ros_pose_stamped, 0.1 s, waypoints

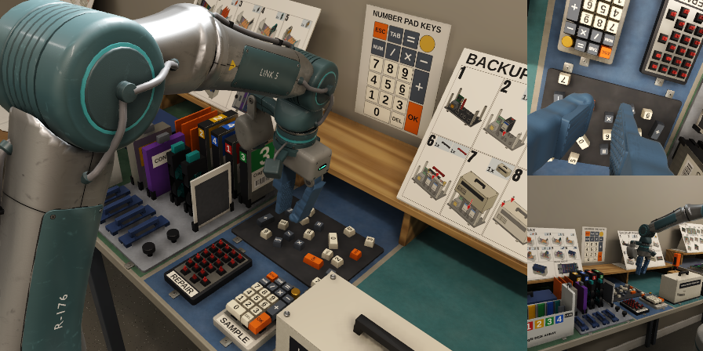R 536 167 162, 0 12 -99, -8 99 12, 21. Base. Camera 72 -344 699, 52 64 -57, 78 -63 0
pose: {position: {x: 0.5357, y: 0.1673, z: 0.1622}, orientation: {x: -0.041, y: 0.997, z: 0.058, w: 0.001}}
gripper: {position: 0.0208}
base: {forward: 0.0000, left: 0.0000, turn_left: 0.000}

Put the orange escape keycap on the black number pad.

pose: {position: {x: 0.5396, y: 0.1662, z: 0.1571}, orientation: {x: -0.041, y: 0.997, z: 0.058, w: 0.000}}
base: {forward: 0.0001, left: 0.0001, turn_left: 0.000}
